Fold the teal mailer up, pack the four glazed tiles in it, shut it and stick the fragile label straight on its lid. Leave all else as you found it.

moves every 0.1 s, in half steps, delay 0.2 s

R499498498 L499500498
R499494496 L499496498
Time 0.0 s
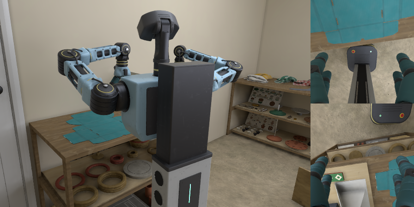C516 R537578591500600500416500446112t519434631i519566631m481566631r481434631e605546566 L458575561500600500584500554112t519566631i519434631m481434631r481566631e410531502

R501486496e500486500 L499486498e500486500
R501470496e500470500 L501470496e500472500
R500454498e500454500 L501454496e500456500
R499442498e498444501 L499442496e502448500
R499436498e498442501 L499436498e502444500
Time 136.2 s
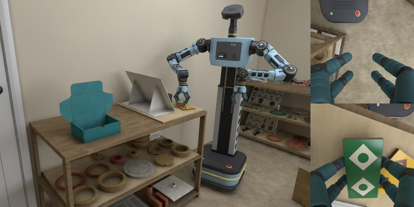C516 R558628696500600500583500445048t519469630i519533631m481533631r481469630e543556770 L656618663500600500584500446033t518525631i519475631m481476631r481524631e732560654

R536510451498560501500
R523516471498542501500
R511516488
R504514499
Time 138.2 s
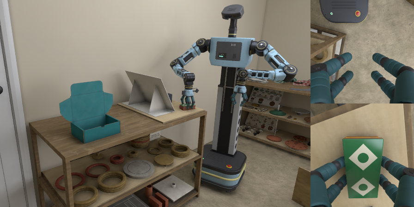C516 R566631684500600500543500410048t519469630i519534631m481533631r481469630e549565758 L656618663499600500584500446033t518525631i519475631m481476631r481524631e732560654

Rt500495500i500505500m500505500r500494500
Rt500491500i500508500m500508500r500490500
Rr500492500
Rt500495500i500503500m500503500
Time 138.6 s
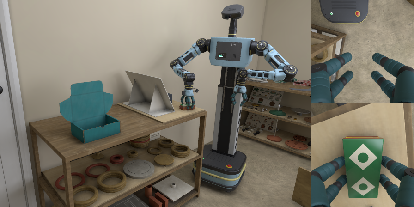C516 R566631684500600500543500409055t519466630i519537631m481537631r481466631e549565758 L656618663499600500584500446033t518525631i519475631m481476631r481524631e732560654

Rt500499501r500499500
Rt500500501
R501502502
R501514502
R501522502
R501520502
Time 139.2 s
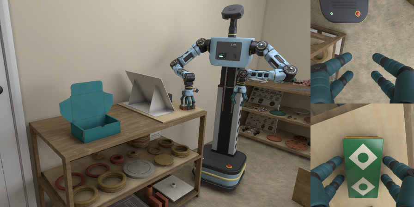C516 R566631684500600500543500409067t519459631i519542631m481542631r481459631e550565758 L656618663499600500584500446033t518525631i519475631m481476631r481524631e732560654

hold
hold
Rt500501500i500498500m500498500r500502500
Rt500512500i500487500m500487500r500513500
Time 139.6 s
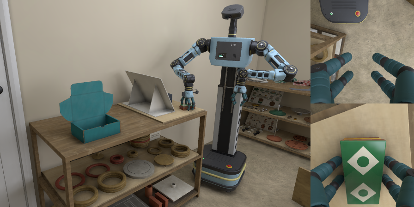C516 R566634684500600500542500409067t519458631i519542631m481542631r481459631e550566757 L656618663499600500584500446033t518525631i519475631m481476631r481524631e732560654

hold
Rt500512500i500488500m500488500r500506500
Rt500505500i500500501m500500501r500499500
Rt500507498i500488498m500488498r500512498
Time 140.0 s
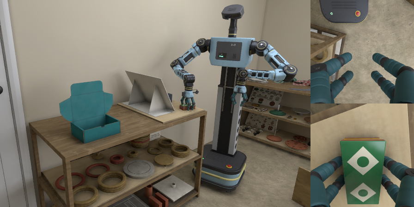C516 R567634684500600500543500409055t519465631i519536631m481535631r481466631e550566757 L656618663499600500584500446033t518525631i519475631m481476631r481524631e732560654

Rt500520495i500469491m500469491r500532491
Rt500531489i500453479m500453479r500547479
R500504502t500532488i500451476m500451476r500548476
R500494502500502500500t500531489i500452477m500453477r500547477
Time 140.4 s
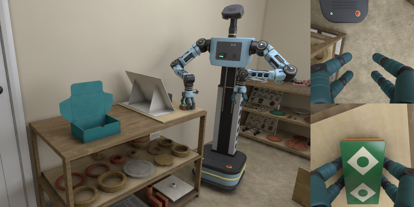C516 R567634684500600500543500410049t519468631i519534631m481534631r481468631e550566757 L656618663499600500584500446033t518525631i519475631m481476631r481524631e732560654

R500480502500504500500t500529490i500454479m500454479r500545479
R500448502500508500500t500528490i500455480m500455480r500543480
R500412502500512500500t500527491i500456481m500456481r500542481
R497386505500516500500i500457482m500457482
